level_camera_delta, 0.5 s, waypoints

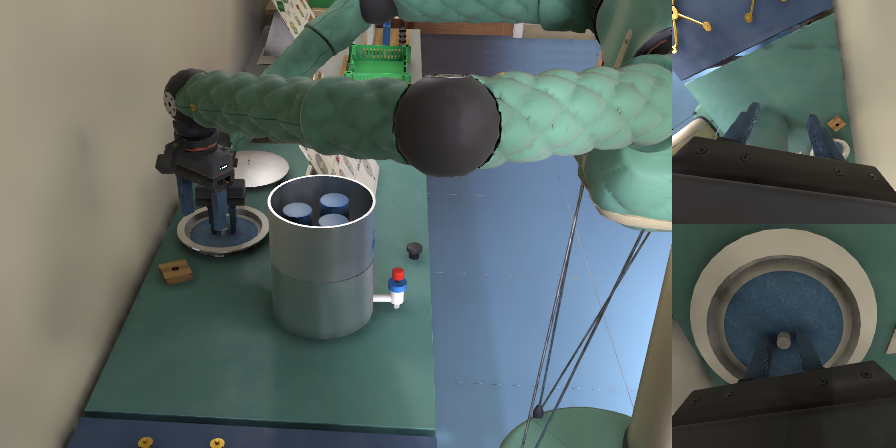R -261 1040 1700, 0 100 0, 100 0 1, 34. L -217 715 1213, 0 100 0, -78 0 63, 67. Base. Camera 1058, 0 52 86, 100 0 0

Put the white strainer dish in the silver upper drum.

R500500500500500500466 B500500500
